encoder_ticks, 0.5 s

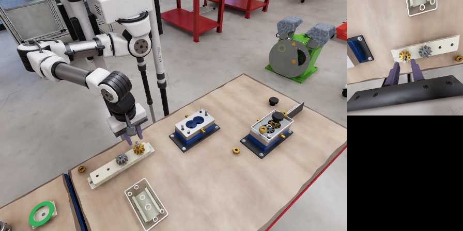R joints 97 99 -85 126 -79 89 28, 559 -211 98, -1 1 -100, 1 -100 -1, 30. Torso joints 635. Base. Camera 988 -297 615, -60 35 -72, 57 82 -7
3155,3175,1078,3483,1145,3058,2369,30,635,0,0,2048

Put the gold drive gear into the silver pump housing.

3150,3157,1037,3489,1106,3036,2375,30,635,0,0,2048
